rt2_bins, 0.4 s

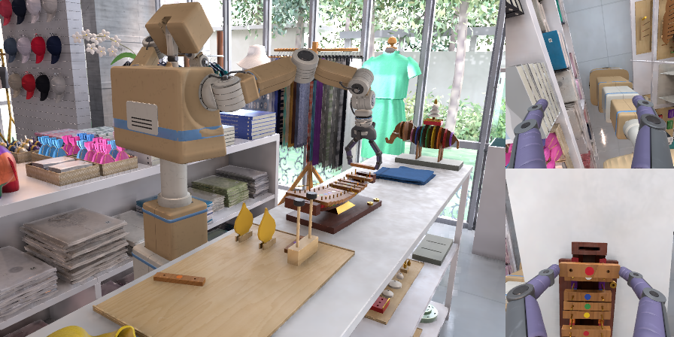R 468 -522 140, 16 0 -99, 5 -100 0, 88, tips 0 -53 146, 0 52 147. L 333 240 255, 0 0 -100, 0 -100 0, 126, tips 0 75 146, 0 -74 147. Base. Camera -873 -1233 498, 70 66 -25, 69 -73 1

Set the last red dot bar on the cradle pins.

0 128 129 127 128 128 128 106 128 128 128 128 128 128 128 128 128 128 128 128 0 128 128 128 128 128 128 128 128 128
